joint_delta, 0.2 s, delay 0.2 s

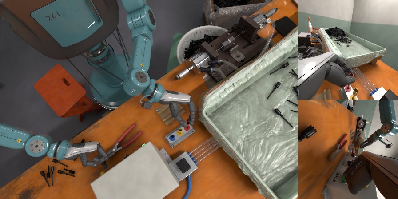R joints 72 46 -95 83 -13 4 19, 627 -183 787, 80 5 -59, -3 100 4, 0, tips 21 44 80, 18 48 125, 6 44 74. L joints 42 -1 -34 76 -36 -82 132, 664 151 827, 74 -12 -66, -13 -99 4, 5, tips 15 -34 125, 21 -55 126, 4 -55 125. Torso joints 256. Camera 770 47 1448, -38 5 -93, 51 84 -16

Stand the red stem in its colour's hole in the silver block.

Rt500500500i500500500m500500500 L498499499490497508507495t502485495i499512496m500504498
